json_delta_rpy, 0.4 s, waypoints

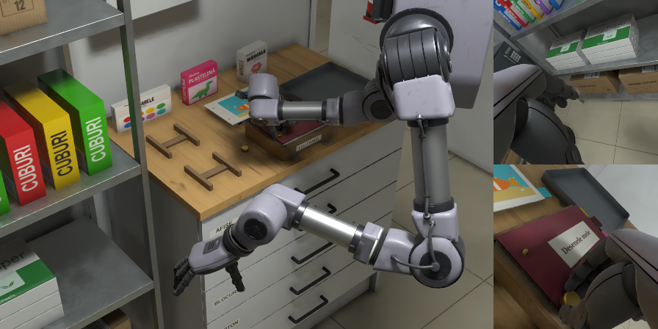R 357 -374 72, 0 1 -100, -40 -92 0, 15, tips 15 31 124, 22 61 125, 5 62 125, -11 40 65, -27 38 58. L 381 348 179, 0 0 -100, -100 0 0, 96, tips 15 12 123, 26 -105 124, 5 -106 125, -16 -106 122, -40 -102 103. Base. Camera 112 1356 1239, 15 -79 -59, -98 -19 0

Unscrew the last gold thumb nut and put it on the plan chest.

{"right": {"position": {"x": -0.4, "y": 1.4, "z": -0.9}, "rotation": {"roll": -0.3, "pitch": -0.6, "yaw": 51.6}, "grip": 0.00, "thumb": {"thumb_x": 0.3, "thumb_y": 10.7, "thumb_z": -2.8}, "index": {"index_x": -0.6, "index_y": -6.6, "index_z": -2.5}, "middle": {"middle_x": 0.0, "middle_y": -4.6, "middle_z": -1.6}, "ring": {"ring_x": 0.0, "ring_y": 0.0, "ring_z": -4.1}, "little": {"little_x": 0.1, "little_y": -0.4, "little_z": -3.6}}, "left": {"position": {"x": -0.1, "y": -0.1, "z": 0.1}}, "base": {"forward": -0.2, "left": -0.1, "turn_left": 0.0}}
